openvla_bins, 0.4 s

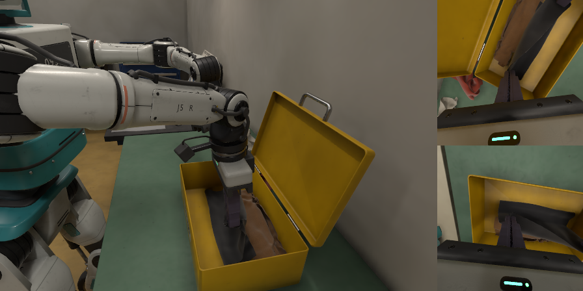R 32 161 551, 7 87 48, -23 -45 86, 2. L 11 46 728, 17 89 42, -67 41 -62, 2. Base. Camera 511, 3 -89 -46

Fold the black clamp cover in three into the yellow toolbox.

137 133 134 128 128 128 1 140 134 136 131 127 130 0 128 128 128
